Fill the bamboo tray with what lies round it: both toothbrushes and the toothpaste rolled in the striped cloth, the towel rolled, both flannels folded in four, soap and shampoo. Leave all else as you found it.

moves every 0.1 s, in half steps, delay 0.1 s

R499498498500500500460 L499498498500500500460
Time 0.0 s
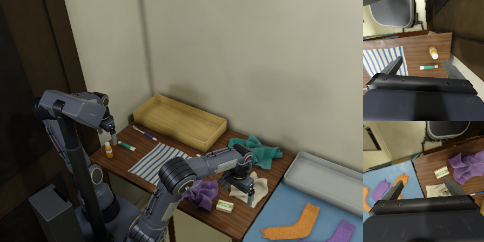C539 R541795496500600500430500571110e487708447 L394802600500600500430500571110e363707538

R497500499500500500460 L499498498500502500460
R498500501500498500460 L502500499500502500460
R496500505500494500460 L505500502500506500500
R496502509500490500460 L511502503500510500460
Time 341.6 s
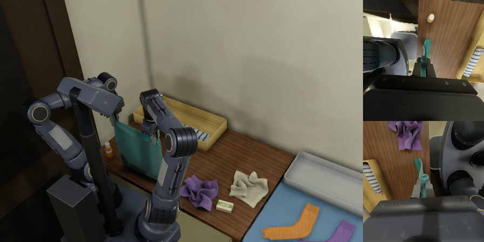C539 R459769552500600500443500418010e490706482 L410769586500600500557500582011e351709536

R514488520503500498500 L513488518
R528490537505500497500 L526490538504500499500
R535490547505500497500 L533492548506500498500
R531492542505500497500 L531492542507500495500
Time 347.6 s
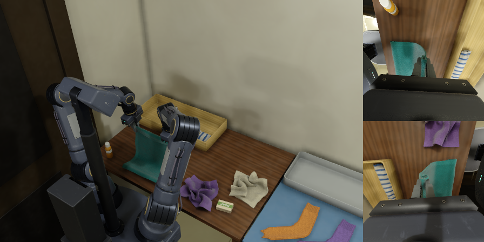C539 R479803581510599513444516419010e493711504 L430803615509599513556484581010e368709562

R544568557512500492500 L538568559510500493500
R541562552512500492500 L538560554512500492500
R539556549513502491500 L534554549514500493500
R536548545515502490500 L532546546514500493500
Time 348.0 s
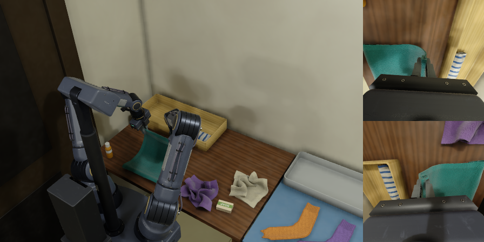C539 R487816593514597519445524420010e494716516 L438817627514597520555476580010e377713576

R534542542516500489500 L531542544515500490500
R533538540516500489500 L527540542516500489500
R531536537515500487500 L525536539516500489500
R528534534517500486500 L522532536518500490500
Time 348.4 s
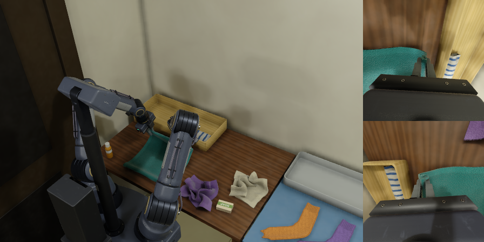C539 R493825602520594529447535423010e493721524 L444826635520594529553465577010e384718583

R524532527516500489500 L519530531518500490500
R519530521515500490500 L515530521515498490500
R516528516513500491500 L511528516513498491500
R514528513513500491500 L509528513512500492500
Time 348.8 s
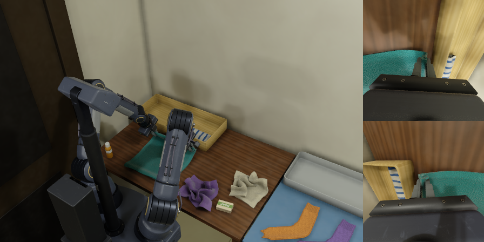C539 R497832608526589538450547427010e488724530 L448833641527588538550453573010e393720586

R511526509513502491500 L507528510511500495500
R509524506510502490500 L504522509511500495500
R508516504507500493500 L502512506509500496500
R507510503505500494500 L501508504507500495500
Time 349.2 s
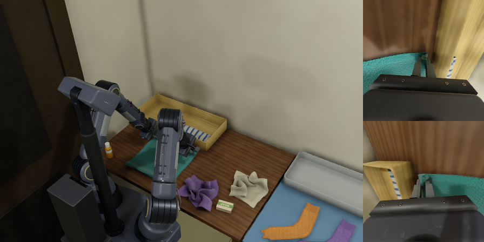C539 R498838610531584544453554431010e478726535 L449838643531584544548446569010e409722582

Le539510485
R504500499
R506498498502500499500
hold
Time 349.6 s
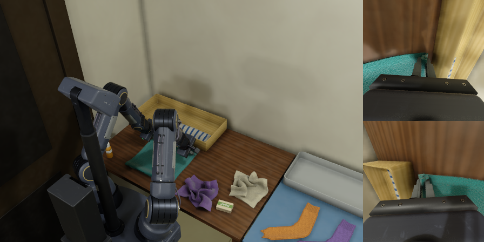C539 R499839610532583546453556431010e473727537 L450839644532583546547444568010e417723579

R503498498
R503498498502502499519 L497498499501498502518
hold
R502498496 L499496498
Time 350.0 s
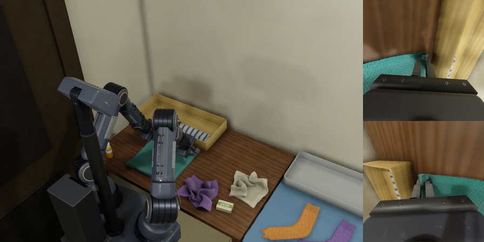C539 R499839610532583546453556432010e473727537 L450839644532583546547444568010e418723579

R501496494 L498494497
R498494494499500498510 L498492497500500500517
R494488492 L497488492498500501500
R494482492498500501500 L495482489
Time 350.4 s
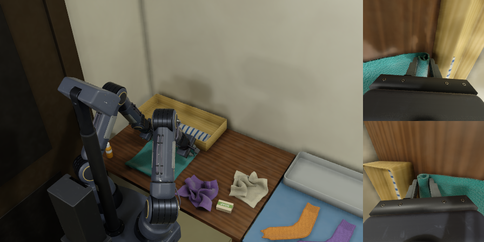C539 R499838609532583546453556432030e472726536 L449838643531583546547444568030e417722578

R491474487497500502500 L493474486497500502500
R491470484495500503500 L490470482495500503500
R487468482493500505500 L486468483493500505500e405488524
R486472480492500506500 L488472479492500506500e424494516
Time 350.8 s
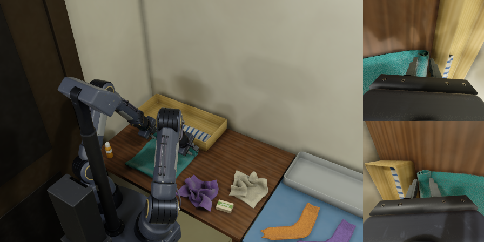C539 R497833607531585544452553430030e477723532 L447833641530585544548447570030e403719581

R486478476488500508500 L486478476490500507500e434498514
R483484473487500509500 L483482473487500509500
R479486470483502514500 L478486469482500513500
R476486465479502515500 L478486464477500516500
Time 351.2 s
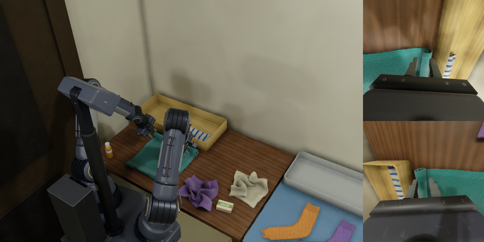C539 R493829602526590536449544426030e485720527 L444828636524590537551456574030e389718583

R475486461475500517500 L474488459475500517500
R473488458475500517500 L475488457475500517500
R469490456476500519500 L473488453475500517500
R468492454480500516500 L470490453479500515500
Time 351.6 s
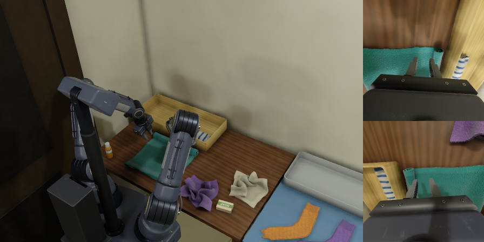C539 R488826594515597520445525421030e493720523 L439826628513597520555476580030e382718583

R467494452484500511500 L467494452484500511500
R469496451488500508500 L467496452488500508500
R465500449493500505500 L466500448493500505500
R460506442 L463504443497500502500
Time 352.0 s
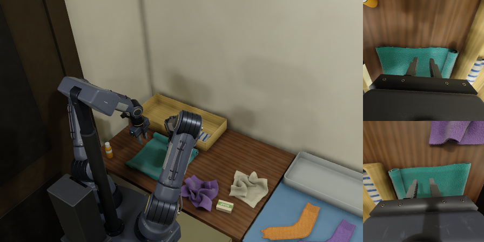C539 R481825585507599509443512419030e495719520 L432825619506599509556489582030e379716581

R456510436498500501500 L457510435498500501500
R455514431 L453514433498500501500
R454516430498500501500 L452516431
R452518431 L452516431
